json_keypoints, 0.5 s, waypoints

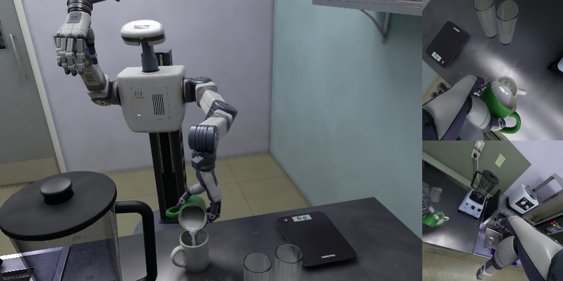R 625 -33 548, 0 0 -100, 100 0 0, 96, tips 15 -12 123, 21 106 124, 4 106 125, -13 107 122, -28 104 102. L 754 241 147, 7 -62 -78, -14 -78 61, 70, tips 16 -5 125, 21 -90 126, 4 -90 125, -13 -91 122, -28 -86 109. Camera 1524 359 733, -90 -7 -42, -5 100 -5
{"right": {"points": [625.4, -33.4, 667.6, 567.3, -33.4, 547.6, 683.3, -33.5, 547.5], "thumb": [15.0, -12.0, 123.1], "index": [21.1, 105.6, 124.2], "middle": [4.0, 106.3, 125.3], "ring": [-12.5, 106.7, 121.6], "little": [-28.1, 104.4, 102.2]}, "left": {"points": [745.6, 315.2, 240.9, 747.7, 205.6, 174.5, 760.0, 276.2, 119.6], "thumb": [15.6, -4.8, 124.6], "index": [21.0, -89.8, 125.6], "middle": [4.0, -90.2, 125.3], "ring": [-12.7, -90.6, 121.6], "little": [-27.9, -85.7, 109.4]}}

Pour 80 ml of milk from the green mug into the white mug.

{"right": {"points": [624.8, -34.0, 667.8, 566.8, -33.9, 547.8, 682.8, -34.0, 547.8]}, "left": {"points": [724.0, 314.0, 240.8, 740.2, 211.4, 169.9, 758.6, 270.9, 127.8], "thumb": [16.9, -46.8, 116.6], "index": [21.2, -65.8, 124.4], "middle": [5.2, -77.1, 124.3], "ring": [-12.6, -84.9, 121.8], "little": [-28.2, -84.7, 109.9]}}
